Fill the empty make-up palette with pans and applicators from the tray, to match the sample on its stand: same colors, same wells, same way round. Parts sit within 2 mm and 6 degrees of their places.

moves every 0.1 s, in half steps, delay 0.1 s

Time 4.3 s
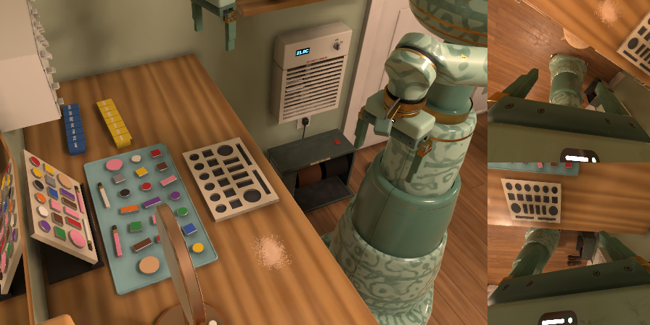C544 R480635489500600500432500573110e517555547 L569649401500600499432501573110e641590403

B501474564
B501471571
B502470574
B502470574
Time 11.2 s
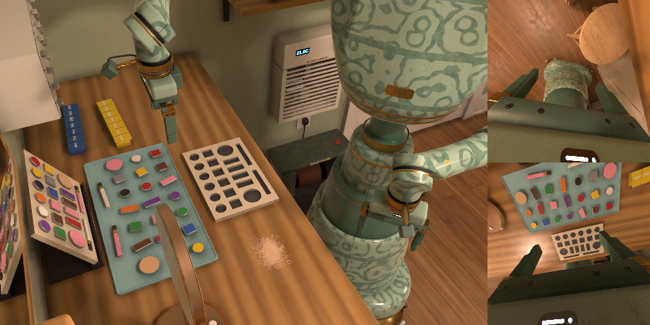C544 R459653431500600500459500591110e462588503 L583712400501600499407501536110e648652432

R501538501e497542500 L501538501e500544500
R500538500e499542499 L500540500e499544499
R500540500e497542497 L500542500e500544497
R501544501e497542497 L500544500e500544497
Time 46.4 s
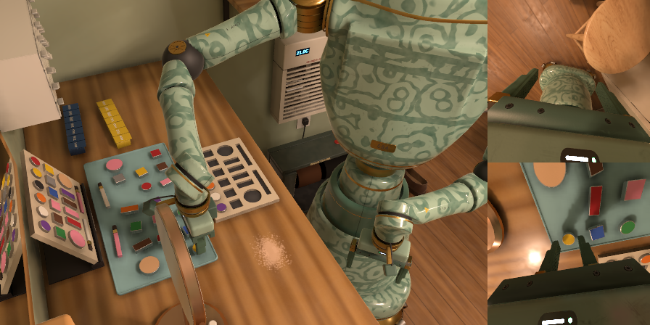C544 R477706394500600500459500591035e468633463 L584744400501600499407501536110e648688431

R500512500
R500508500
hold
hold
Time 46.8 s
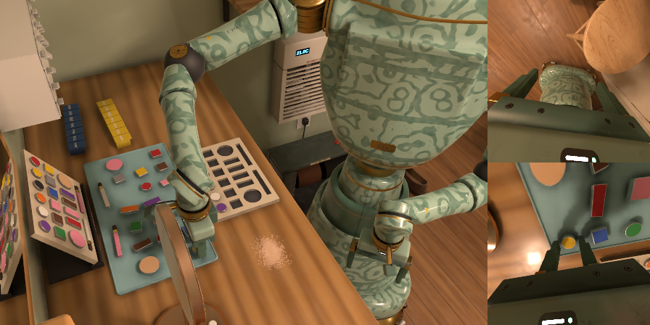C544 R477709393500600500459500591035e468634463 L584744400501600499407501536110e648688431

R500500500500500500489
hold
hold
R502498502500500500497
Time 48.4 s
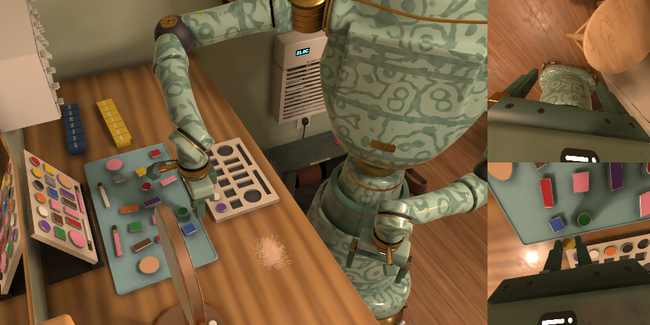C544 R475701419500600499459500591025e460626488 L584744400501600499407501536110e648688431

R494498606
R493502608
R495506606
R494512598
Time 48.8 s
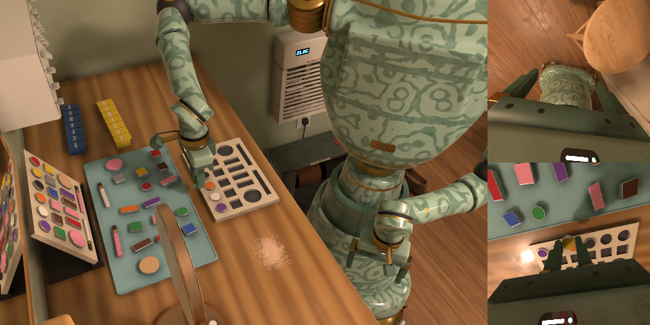C544 R473701441500600500459500591025e461619508 L584744400501600499407501536110e648688431

R495516588
R497518568
R499516546
R497510526
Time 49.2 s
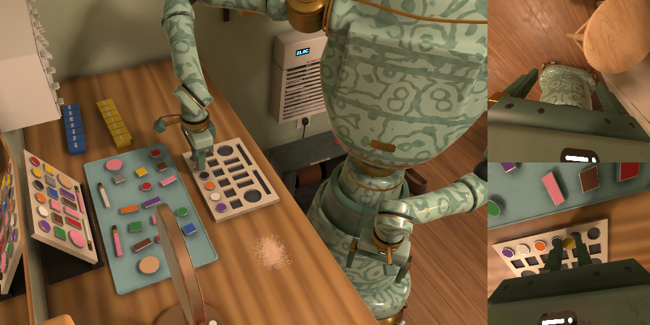C544 R472705456500600500459500591025e463613519 L584744400501600499407501536110e648688431

R499506512
hold
hold
hold
R500504500
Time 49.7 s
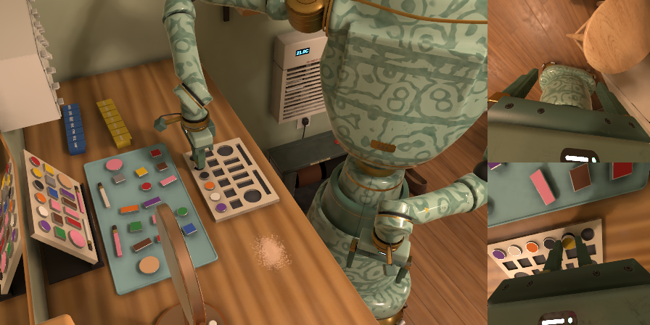C544 R472706458500600500459500591025e464613519 L584744400501600499407501536110e648688431

R498508500
R498510502
R500510502
R502508500
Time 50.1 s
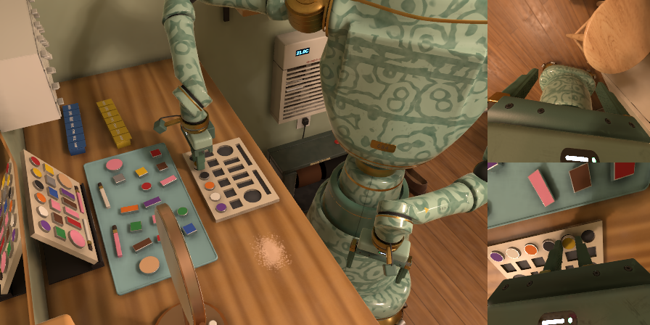C544 R472708458500600500459500591025e463614519 L583744400501600499407501536110e648688431

R502508500
R500506500
hold
hold
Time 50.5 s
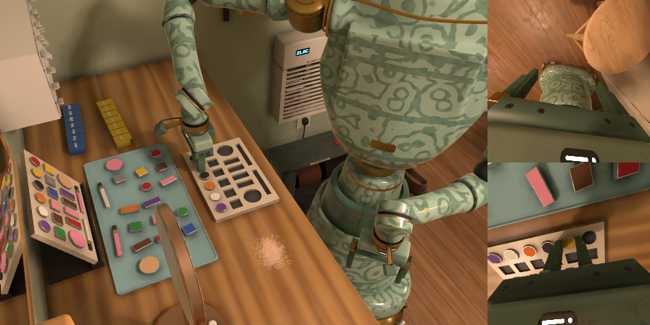C544 R472709458500600500459500591025e463614518 L584744400501600499407501536110e648688431

R500500500500500500510
R500500500500500500503
R500494500
R502482500
R492474495
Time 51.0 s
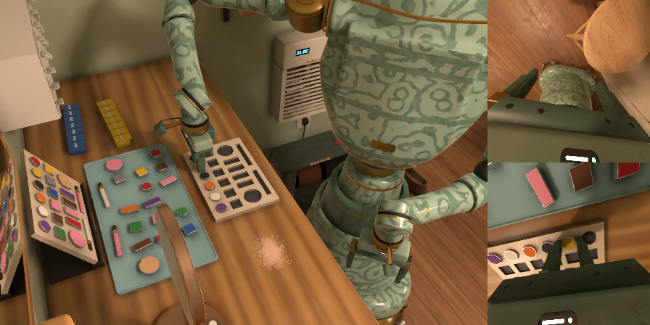C544 R472708458500600500459500591028e463614519 L583744400501600499407501536110e648689431

R475476485
R454482475
R437486464
R426488458500500500507
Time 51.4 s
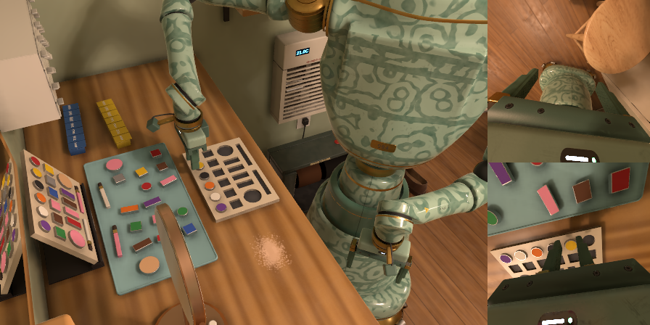C544 R465704454500600500459500591028e463614517 L584744400501600499407501536110e648688431

R422494456
R424500456
R430504459
R441508466
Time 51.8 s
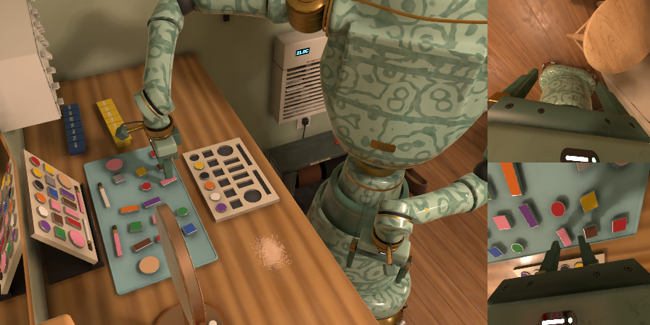C544 R449703444501600500459500591035e461619508 L583744400501600499407501536110e648688431

R456512476e495510467
R473510487
R486504495
R496504500
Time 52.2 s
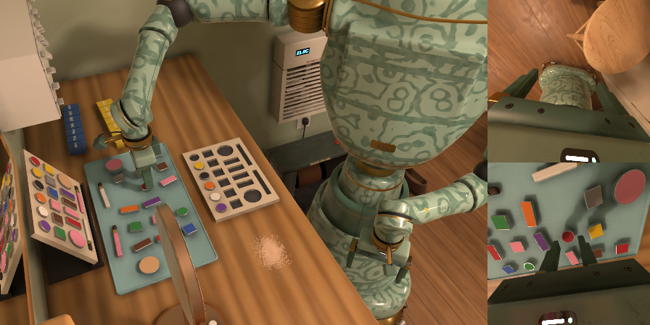C544 R440705440501600500459500591035e460621503 L583744400501600499407501536110e648688431

hold
hold
hold
R502508500
R502516500
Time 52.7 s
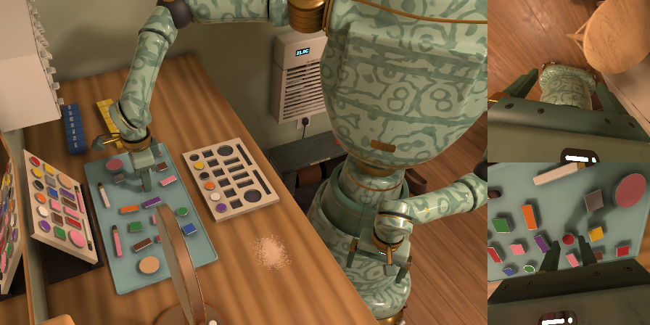C544 R440705439500600500459500591035e460621503 L584744400501600499407501536110e648688431

R500518500
R500514500
R500508500
hold
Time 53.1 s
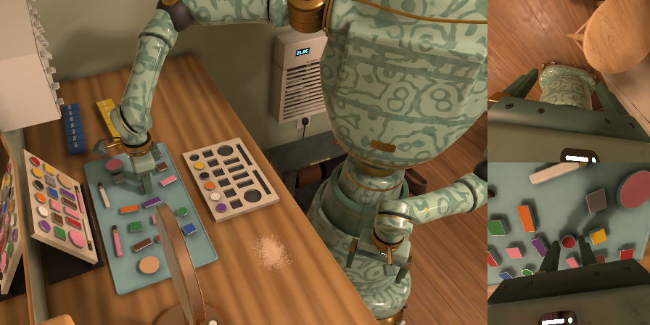C544 R440709439500600500459500591035e460622502 L584744400501600499407501536110e648688431

R500500500
R500500500500500500489
hold
hold
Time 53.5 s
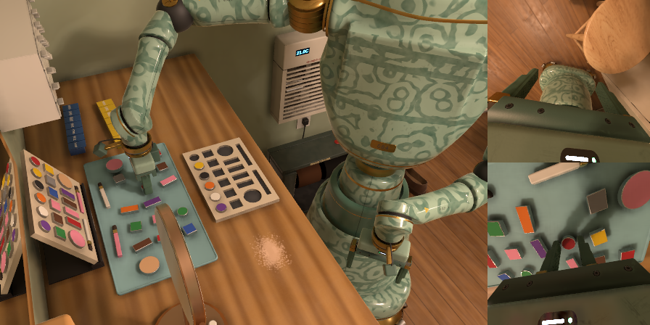C544 R440709439500600500459500591025e460623501 L584744400501600499407501536110e648688431

R502498500500500500497
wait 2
R500498500
R500486500
R502474502
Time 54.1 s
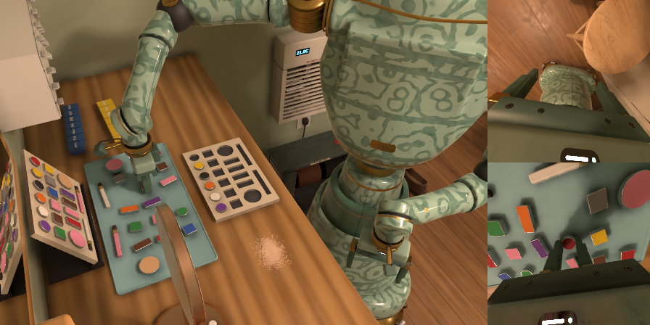C544 R440708439500600500459500591025e460622502 L583744400501600499407501536110e648688431

R517472516
R533478531
R549484549
R562486560
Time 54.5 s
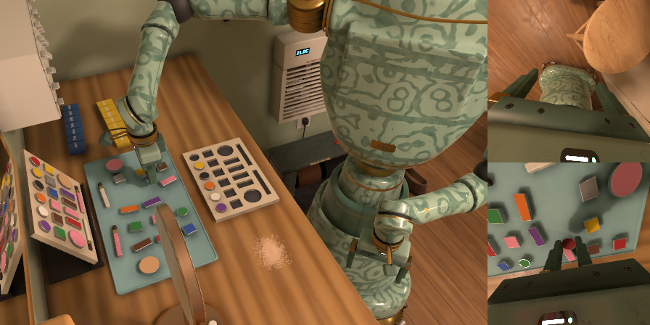C544 R446704445500600500459500591025e461618510 L583744400501600499407501536110e648688431

R570490565
R570498567
R566504563
R561508556
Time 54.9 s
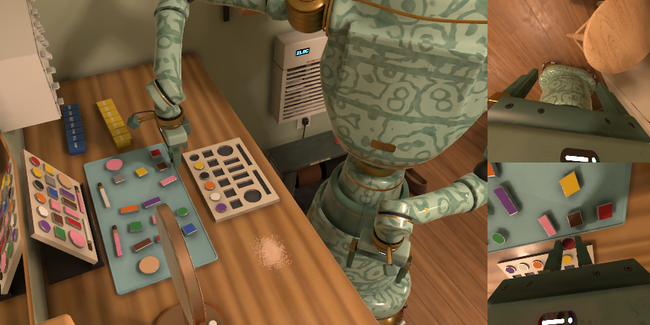C544 R460703459500600500459500591025e465611522 L584744400501600499407501536110e648688431

R548512545
R531512531
R518510518
R507504507
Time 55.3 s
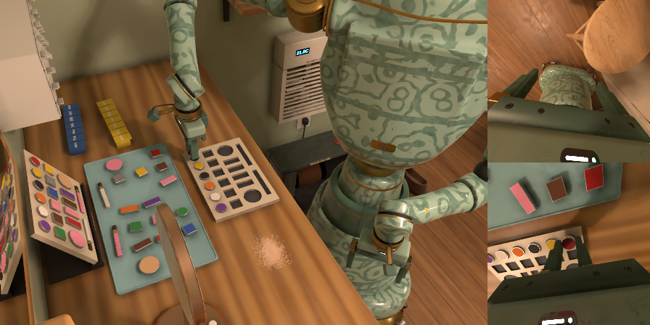C544 R468705466500600500459500591025e466608526 L584744400501600499407501536110e648688431

hold
R502500502
hold
hold
hold
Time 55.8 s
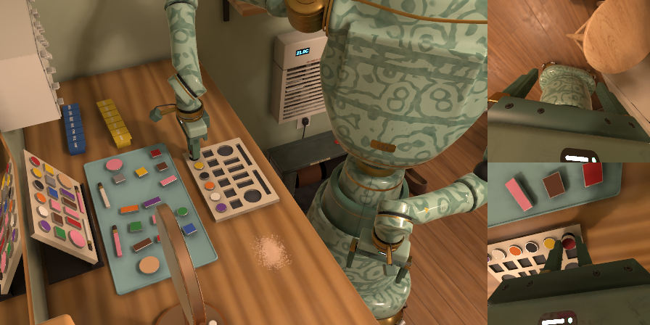C544 R468706467500600500459500591025e466608526 L584744400501600499407501536110e648688431

R500504500
R498508500
R500510500
R500510500
R500510500
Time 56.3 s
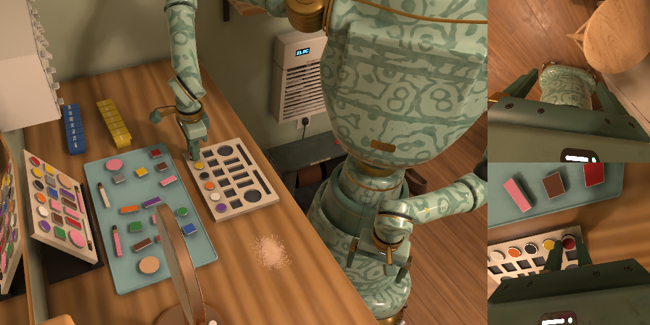C544 R468707467500600500459500591025e466609525 L584744400501600499407501536110e648688431

R500508500
R500504500
R500502500
hold
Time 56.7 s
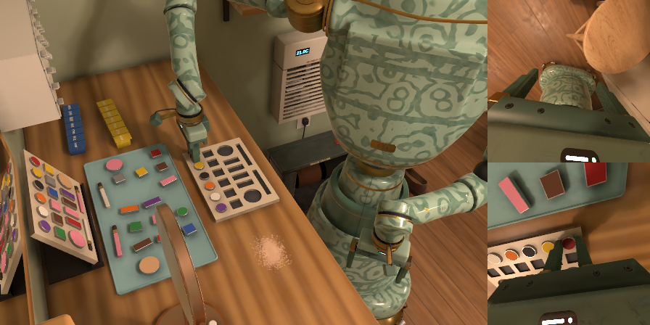C544 R468709467500600500459500591025e466610524 L584744400501600499407501536110e648688431

hold
R502500500500500500504
hold
R500494500
R500480500
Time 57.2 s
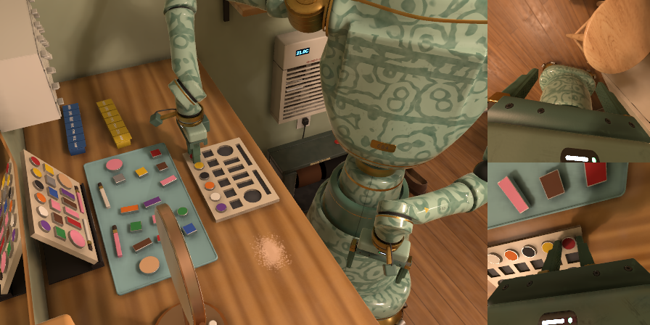C544 R468709467500600500459500591029e466610524 L584744400501600499407501536110e648688431

R492474497500498500500
R475476489500496500500
R452482481500492500500
R435486471500490500500
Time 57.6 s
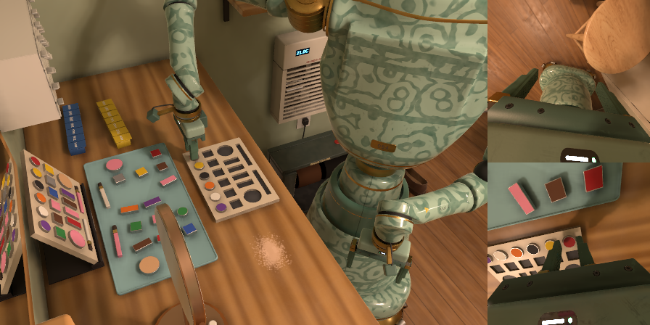C544 R464704465500600500457500590029e466609525 L584744400501600499407501536110e648688431

R423490466500490500506
R419494464500490500500
R421500466500488502500
R425504468500488502500
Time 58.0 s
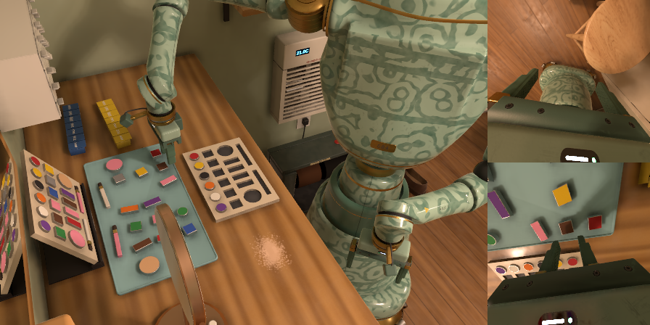C544 R448703458501600500450500586035e463613518 L584744400501600499407501536110e648688431

R438508476500490502500
R456510482498490502500
R473510489500490502500
R486506495500492502500
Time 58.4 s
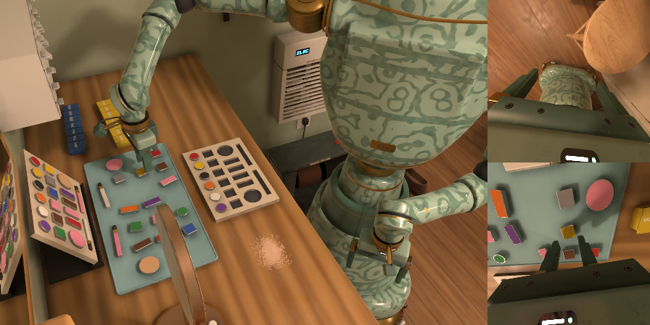C544 R436705453501600500443500582035e462617512 L583744400501600499407501536110e648688431

R494504497
R498500500500498500500
hold
hold
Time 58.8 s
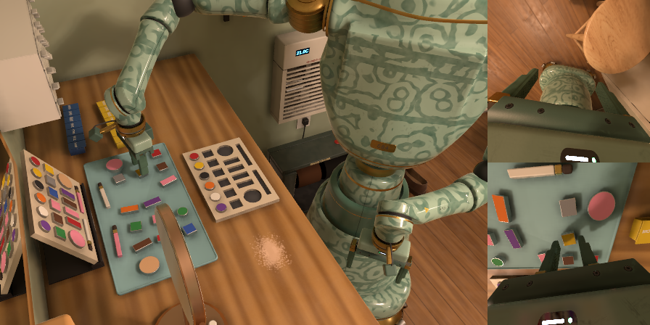C544 R435705452500600500440500580035e461618511 L584744400501600499407501536110e648688431

hold
R502508502
R502518502
R500518502
R500512500
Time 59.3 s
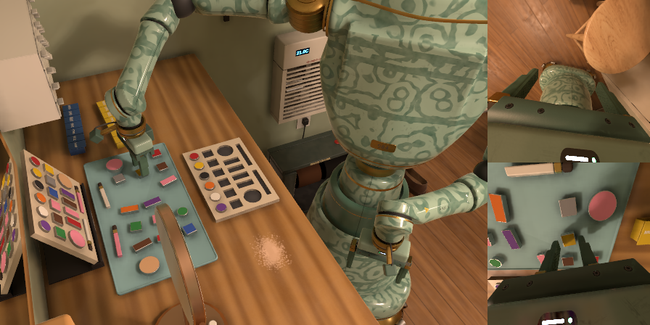C544 R435708452500600500440500580035e461619510 L584744400501600499407501536110e648688431

R500508500
hold
hold
R502498500500498500489
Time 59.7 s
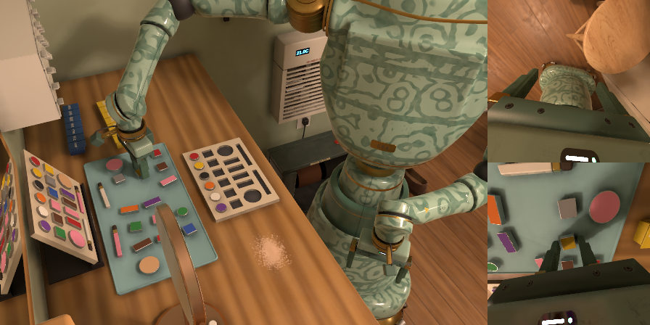C544 R435709452500600500440500580035e461619510 L583744400501600499407501536110e648688431

hold
hold
R500500500500500500497
R500498500
R500486500
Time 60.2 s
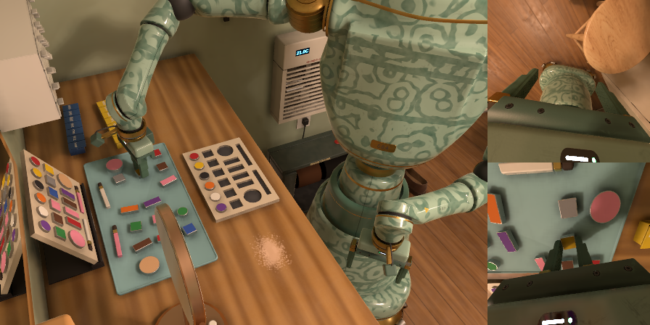C544 R435709452500600500439500580025e461619510 L584744400501600499407501536110e648688431

R504474500
R523472510500504500500
R546476521500508500500
R573480533500510500500
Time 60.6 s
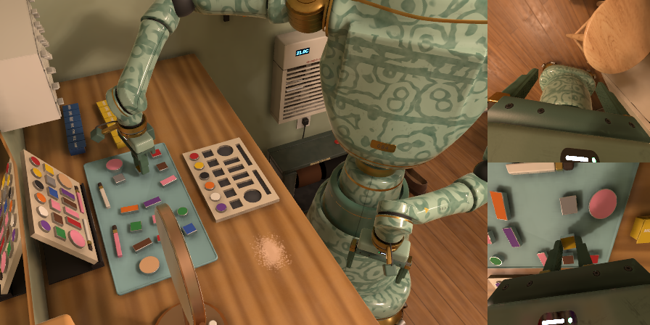C544 R438705453500600500441500581025e462615515 L583744400501600499407501536110e648688431

R594484542500510500500
R604490544500510500500e519472552
R606498545500512498500
R600504542500512498500
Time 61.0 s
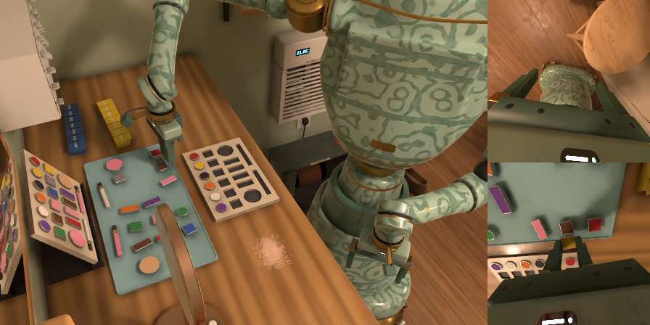C544 R457702462499600500447500585025e466609525 L584744400501600499407501536110e648688431

R591512539500512498500
R569514529500510498500
R548514521500510498500
R527510513500510500500
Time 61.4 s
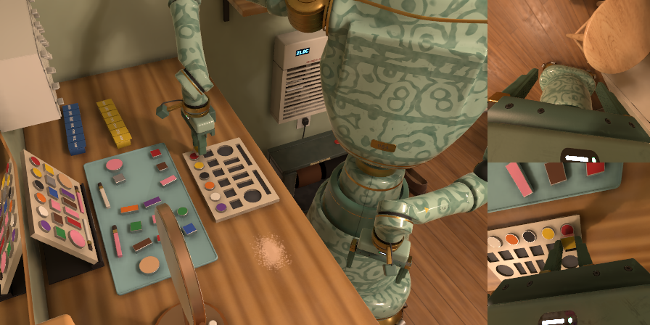C544 R474704469500600500455500589025e468607528 L584744400501600499407501536110e648688431

R512506505500506500500
hold
R502500500500502498500
hold
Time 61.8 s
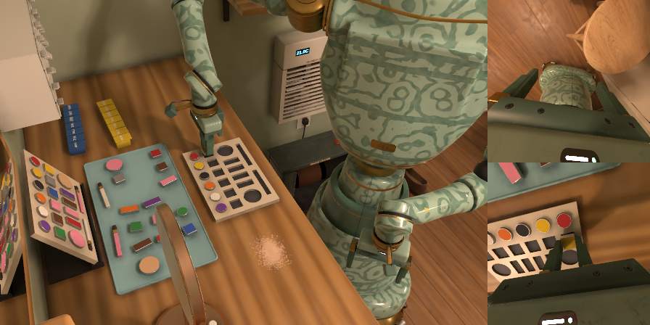C544 R477706470500600500458500591025e468607528 L584744400501600499407501536110e648688431

hold
R502504502
R502510502
R500512500
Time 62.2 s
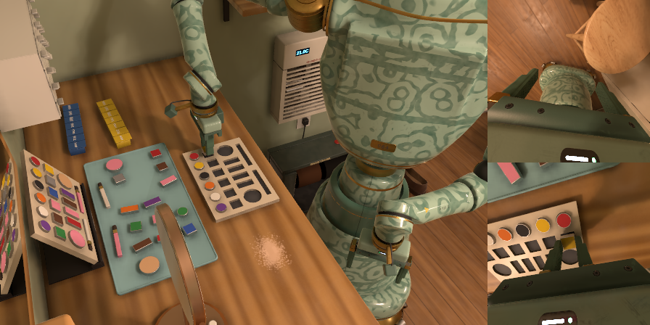C544 R477706471500600500459500591025e467607528 L584744400501600499407501536110e649688431

R500510500500502500500
R500508500
R500508500
hold
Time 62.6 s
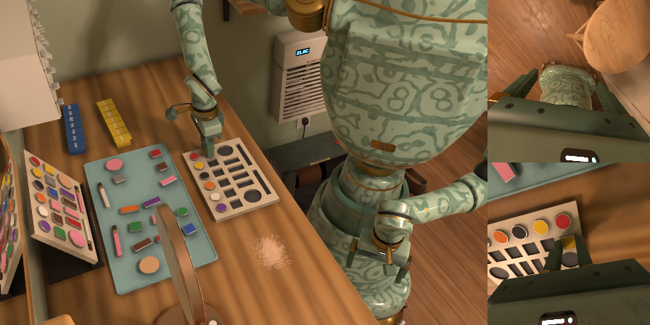C544 R477709471500600500460500591025e467608527 L584744400501600499407501536110e649688431

R500502500
hold
hold
R500500500
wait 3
R500500500500500500503
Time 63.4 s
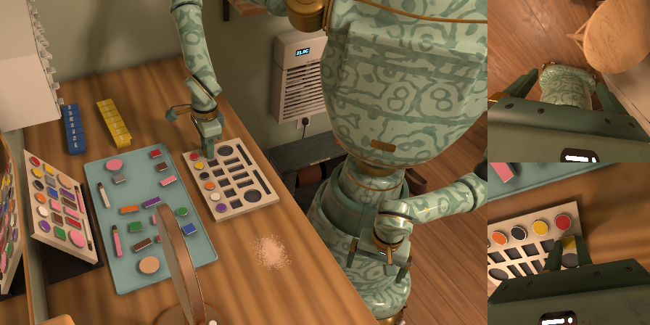C544 R477709471500600500460500591025e467608527 L584744400501600499407501536110e649688431

hold
R500494500
R502484500
R494476497
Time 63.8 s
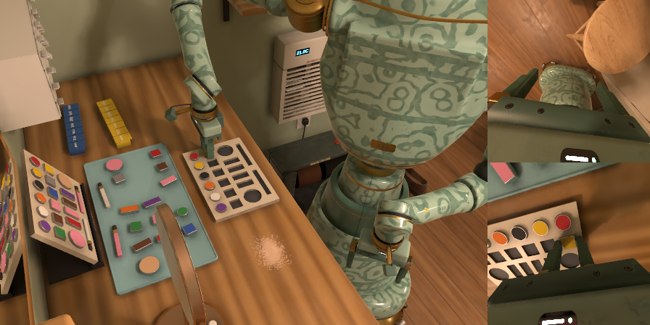C544 R477708471501600500460500591028e467608527 L583744400501600499407501536110e648688431

R477476490500498502500
R454478481500496500500
R431480471500494500500
R417482464500494500507
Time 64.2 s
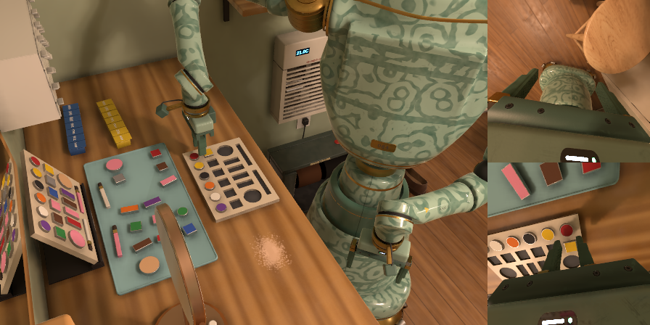C544 R468703467500600500457500590028e467607527 L584744400501600499407501536110e648688431

R411486461500494500500
R409490461500494500500
R409494461500496502500
R409498461500496502500
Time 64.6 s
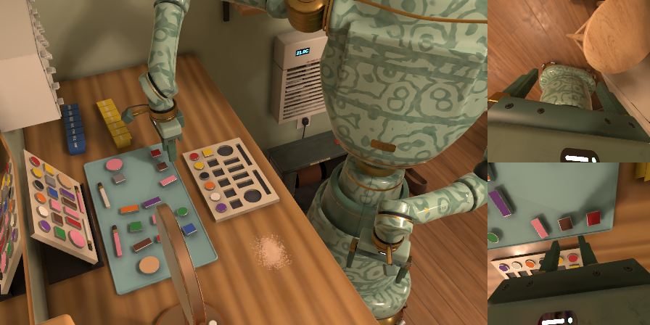C544 R448701458501600500454500589035e464611520 L583744400501600499407501536110e648688431

R409502461500494502500
R413508463500494502500
R419512466500494502500
R429514471500494502500
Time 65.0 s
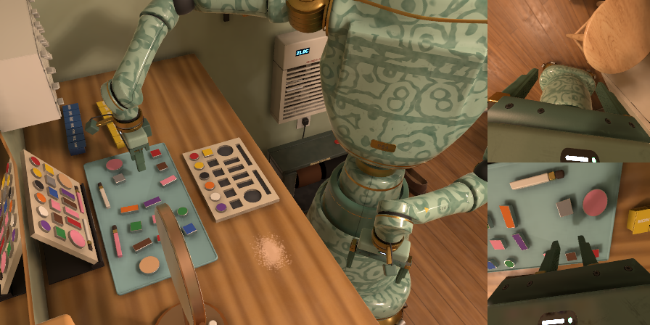C544 R430702450501600500450501586035e461618509 L583744400501600499407501536110e649688431

R448516479500494502500
R465516486
R482510494502496504500
R492504497
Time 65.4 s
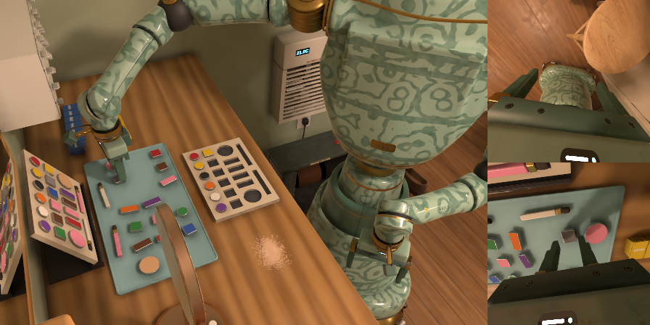C544 R422705446501600500447500585035e460623501 L583744400501600499407501536110e648688431

R498502500500498502500
hold
hold
hold
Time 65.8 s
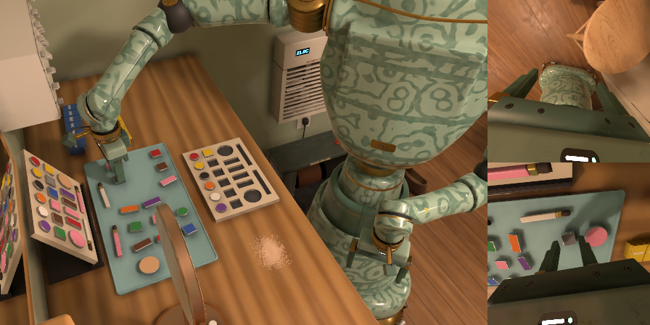C544 R421706446500600500446500584035e460623501 L584744400501600499407501536110e649688431

R502508502
R502516502
R500518502
R500512500
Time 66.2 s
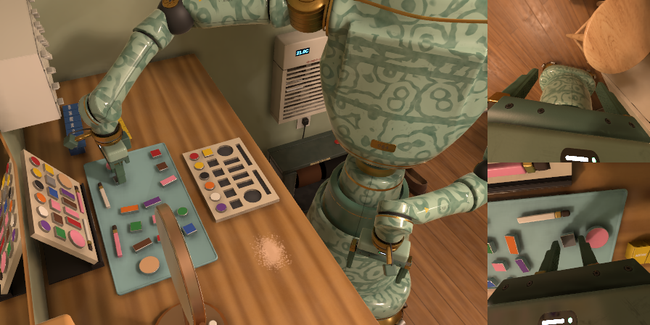C544 R422708446500600500446500584035e460624501 L583744400501600499407501536110e648688431

R502506500
R502504500
hold
R500500500
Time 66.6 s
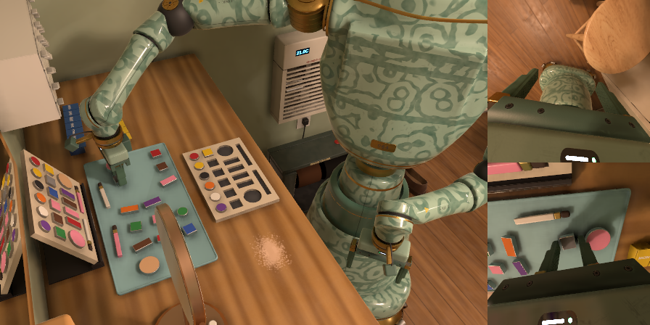C544 R422710446500600500446500584035e460624500 L583744400501600499407501536110e648688431

R500498500500500500488
hold
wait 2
R500496500
R500486500
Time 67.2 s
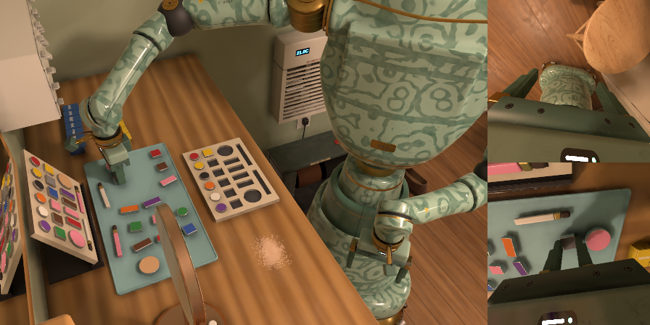C544 R422709446500600500446500584025e460624500 L583744400501600499407501536110e648688431

R504474502
R521472506
R543476512500502500500
R569478517500504500500
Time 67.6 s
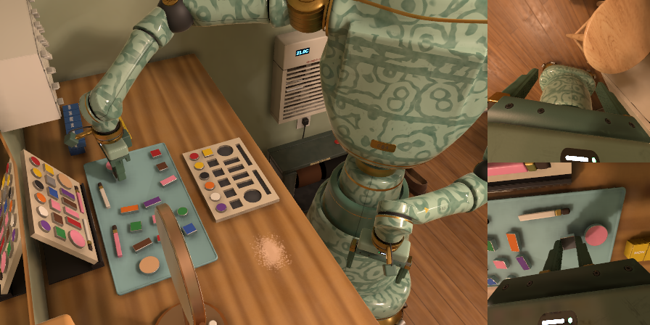C544 R425705447500600500446500584025e460621505 L583744400501600499407501536110e648688431

R586480523500506498500
R596484526500506498500
R598490526500506498500
R598494524500506498500
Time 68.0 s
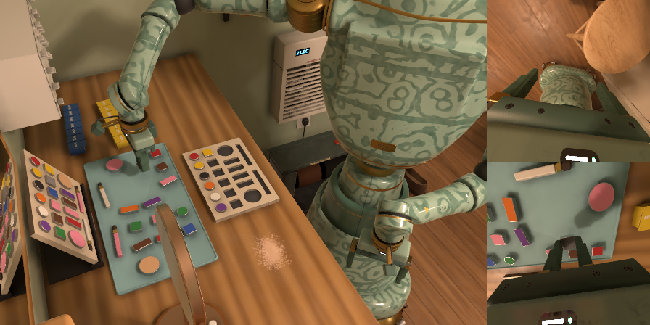C544 R443701452499600500450500586025e463614516 L584744400501600499407501536110e648688431

R598498524500506498500
R600504526
R598508526500504498500
R592512523500506498500e505502513
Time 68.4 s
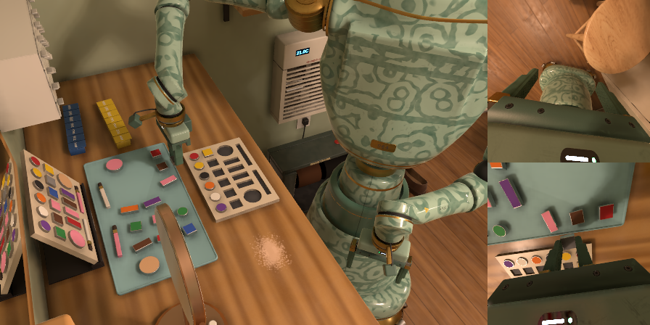C544 R463701457500600500453500588025e464610521 L584744400501600499407501536110e648688431

R582514520500506500500 Le500500500
R563516514500506498500
R543514510500506498500
R523512506
